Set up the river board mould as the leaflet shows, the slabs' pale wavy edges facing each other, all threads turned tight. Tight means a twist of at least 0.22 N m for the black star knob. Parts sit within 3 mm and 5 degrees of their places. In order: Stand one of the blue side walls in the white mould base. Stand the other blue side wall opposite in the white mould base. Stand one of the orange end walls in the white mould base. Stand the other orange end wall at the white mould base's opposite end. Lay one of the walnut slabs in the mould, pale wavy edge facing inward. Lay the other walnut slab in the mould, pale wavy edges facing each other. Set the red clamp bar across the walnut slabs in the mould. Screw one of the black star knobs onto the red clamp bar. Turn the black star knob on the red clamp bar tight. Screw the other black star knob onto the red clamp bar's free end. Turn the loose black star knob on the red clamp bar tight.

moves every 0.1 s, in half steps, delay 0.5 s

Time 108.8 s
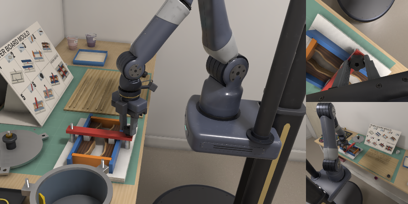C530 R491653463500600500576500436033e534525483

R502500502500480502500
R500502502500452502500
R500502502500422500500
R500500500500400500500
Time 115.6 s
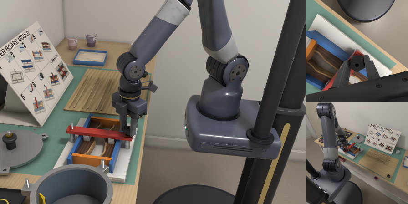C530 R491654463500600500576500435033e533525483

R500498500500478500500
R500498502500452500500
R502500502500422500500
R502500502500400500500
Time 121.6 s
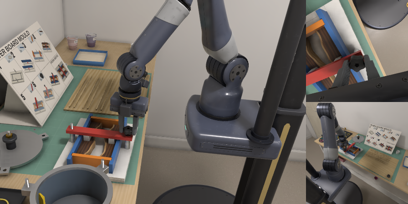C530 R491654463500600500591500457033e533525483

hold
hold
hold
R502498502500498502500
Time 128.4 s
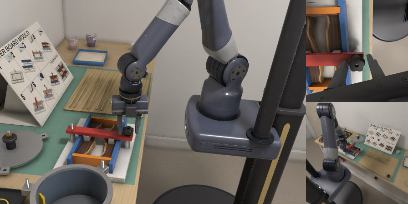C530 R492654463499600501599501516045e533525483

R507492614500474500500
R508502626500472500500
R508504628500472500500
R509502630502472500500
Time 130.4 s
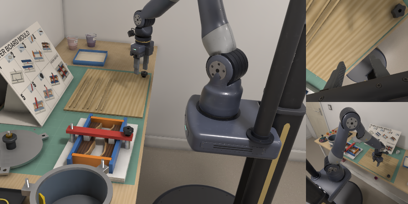C530 R498648575499600499551501586056e538529537

R501518538502492500500
R501508516
hold
hold
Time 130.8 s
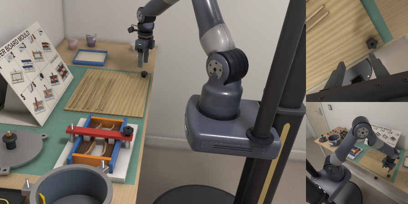C530 R499653601500600499533501595056e536540553

hold
hold
R500498496
hold
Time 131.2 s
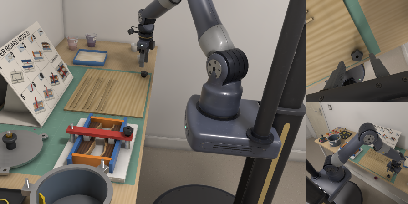C530 R500657609500600500527500596056e535543556

hold
hold
R502512498
R506528496
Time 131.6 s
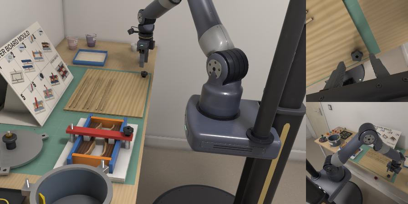C530 R499657609500600500527500596056e535543556

R508544495
R510552497500502500500
R506544500
R502532500
R500516498
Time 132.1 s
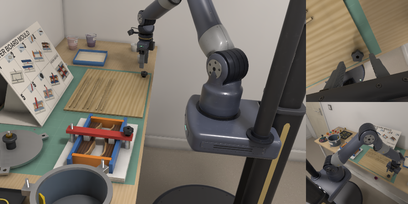C530 R500660608500600500527500596056e535544557

hold
R502498498
R502498500500500500464
hold
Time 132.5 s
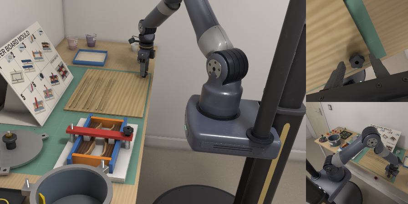C530 R501670608500600500528500596056e533549561

hold
hold
hold
hold
hold
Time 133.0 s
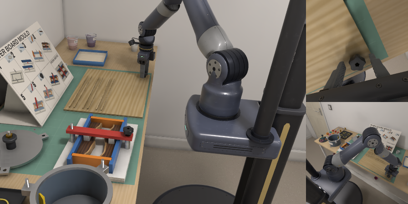C530 R501670608500600500528500596049e532549561

hold
R500486498
R500468498
R500440498
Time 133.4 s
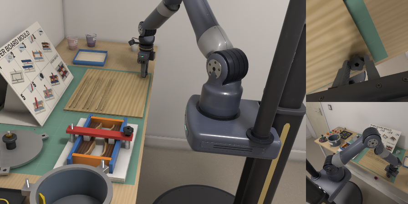C530 R501670608500600500528500596033e532549561

R502418498
R499408492500496500500
R495412482500488500500
R483434459500472500500
R475462434500456498500
R467484414500444498500
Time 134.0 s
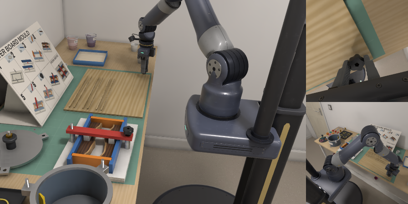C530 R501661608500600500528500596033e535543556

R462494403498436500500
R460498399498434500500
R460500399500434500500
R460500401500434500500
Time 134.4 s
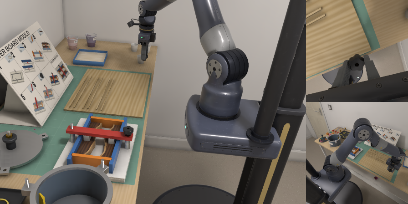C530 R498644601500600500513500599033e538534546

R462498401498434500500
R462498401498434500500
R462498401498436502500
R462500401498436500500
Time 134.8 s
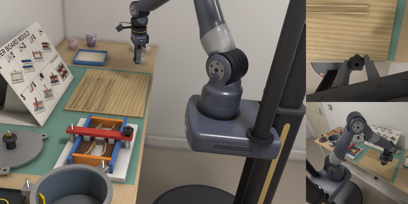C530 R490643580500600500465500594033e535529535

R460500399500432500500
R460498401500434500500
R460498399498434500500
R460500401498434500500
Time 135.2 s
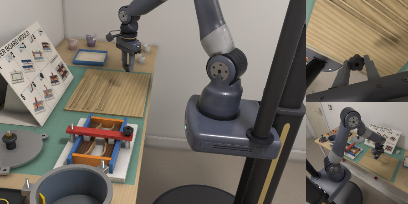C530 R481643558500600500423500564033e533527524

R460500401498434500500
R460498399498432500500
R462498403498434502500
R462500401498434502500
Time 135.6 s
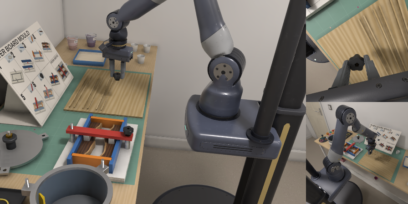C530 R472643536501600501402501519033e529527515

R460500401500434500500
R462500401500434500500
R462498401498434500500
R462498403498434500500
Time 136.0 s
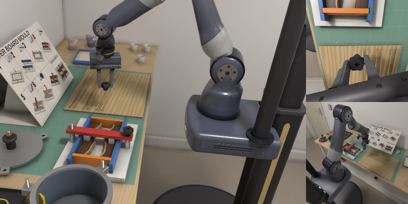C530 R463643514501600500405501467033e524528506

R462500405498436500500
R467504416500444500500
R472508430500454500500
R484514457498470500500
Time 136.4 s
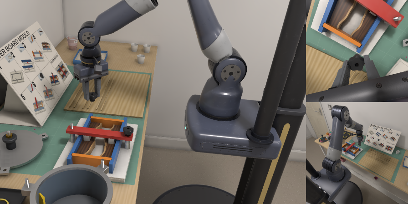C530 R454643491500600501434501425033e518532496

R495516484498486502500
R500510498
hold
hold
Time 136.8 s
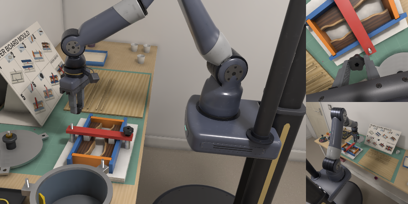C530 R446644471501600501474501403033e512538486

hold
hold
hold
R502498506
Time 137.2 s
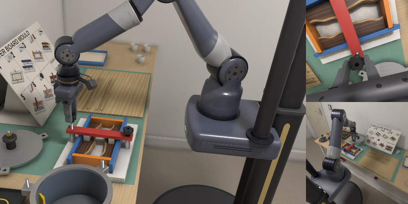C530 R445647467500600500484500401033e511540485

hold
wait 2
R502500500
R502504498500502500500
R500506498
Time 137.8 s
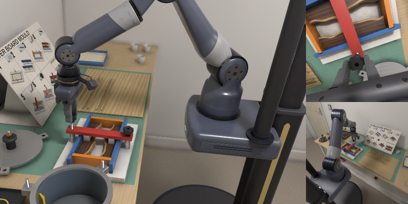C530 R445647468500600500484500401033e511539485

R500508500
R502508500
R502508500
R502508502
R502508502
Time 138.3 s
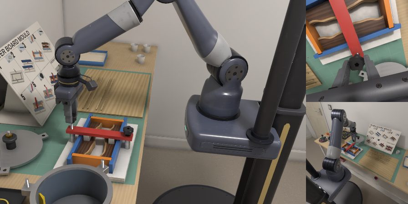C530 R444648467500600501483501401033e510540485

R502510502
R502510502
R502508502
R502506502
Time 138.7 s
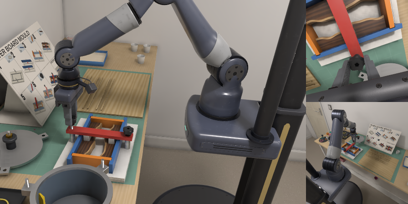C530 R444650467500600501483501401033e509541485

R500506502
hold
hold
R502502502500526502500
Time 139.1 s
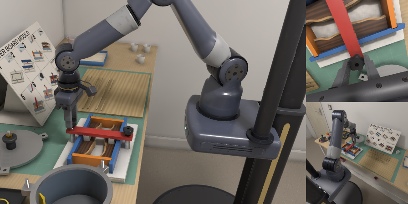C530 R445652467500600501483501401033e508542485

R502502502500556502500
R502500502500580500500
R502500502500600500500
R502500502500608502500
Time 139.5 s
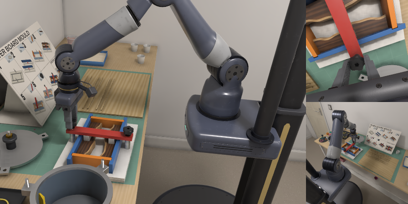C530 R444653467500600500483500401033e508542484

R500500502500610502500
R500500502498610502500
R500502502498606502500
R500500502500576502500
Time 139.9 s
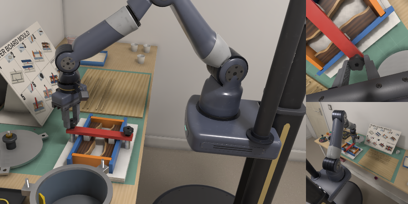C530 R445653467500600500433500426033e508542485

R500500502500550502500
R500500502500538502500
R500500502500536502500
R500500502500536502500
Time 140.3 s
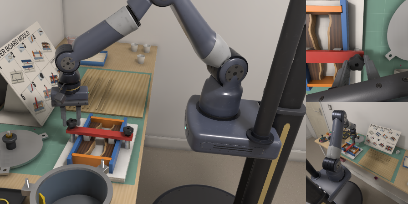C530 R445653467500600500400500499033e508542485

R500500502500542502500
R500500502500566502500
R500502502500594502500
R500502502500606502500
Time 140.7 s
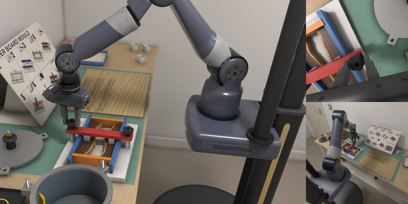C530 R445653467500600500405500532033e508542485

R500502502500610502500
R500502502500610502500
R500502502500608502500
R500502502500608502500
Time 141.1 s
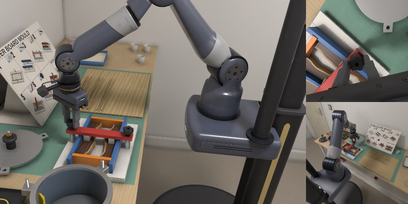C530 R445653467500600500432500574033e508542485

R500502502502608502500
R500502502502606502500
R500502502500608502500
R500502502500608502500
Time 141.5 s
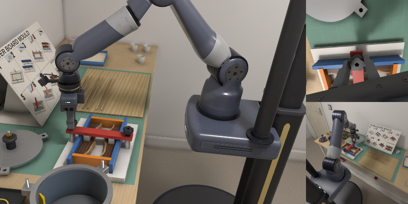C530 R445653467500600500509500600033e508542485

R500502502500608502500
R502502502500608502500
R502502502500608502500
R502502502500608502500
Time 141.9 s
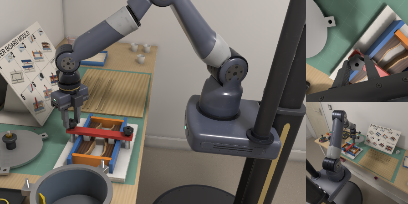C530 R445653467500600500580500561033e508542485

R502502502500606502500
R502502502500590500500
R502502502500564500500
R502502502500536502500
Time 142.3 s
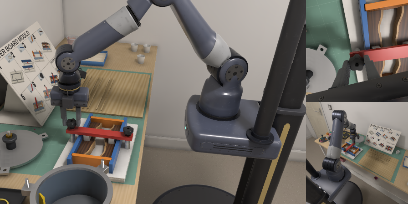C530 R445653467500600500598500483033e508542485

hold
hold
R502498502500500500500
hold
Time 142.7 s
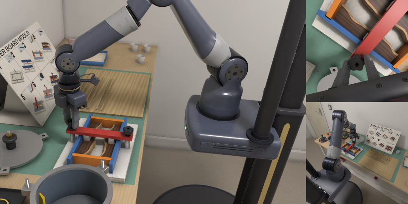C530 R445653467500600500567500425033e508542485

hold
hold
R502498502500500500510
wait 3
R502498500500498500500
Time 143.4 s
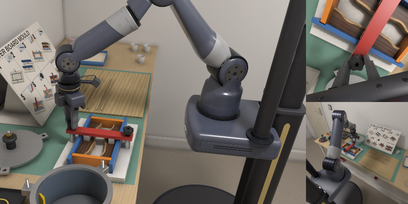C530 R445653467500600500562500422033e508542485

R502500502500478500500
R500502502500450500500
R500500502500422500500
R502498502500398500500
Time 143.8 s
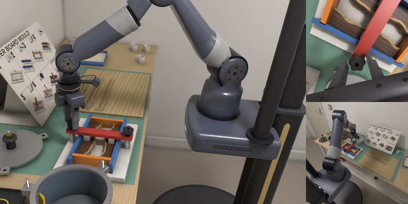C530 R445653467500600500562500422043e508542485

R502498502500388500500
R502498502500384500500
R502498502500388500500
R502498502500386500500
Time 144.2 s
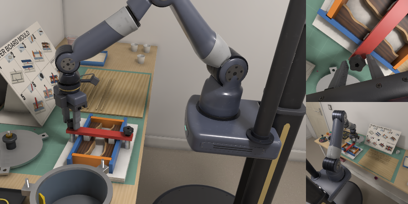C530 R444653467500600500586500448043e508542484

R502498502500384500500
R502498502500386500500
R500500502500384500500
R500500502500386500500
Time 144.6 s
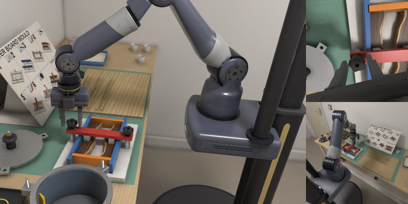C530 R445653467500600500595500531043e508542484

R502498502500386500500
R502498500502386500500
R502498500502384500500
R502498502500384500500
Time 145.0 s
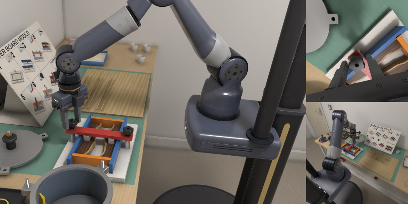C530 R444653467500600500537500593043e508542485

R502498502500384500500
R502498502500386500500
R502498500500386500500
R502498502502386500500
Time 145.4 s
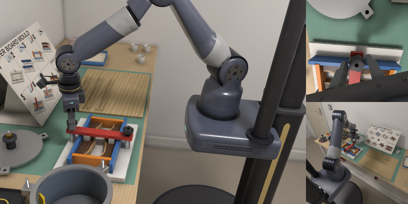C530 R444653467500600501453499588043e508542484

R502498502502386500500
R502500500500388500500
R500500500500396500500
R502498502500410500500
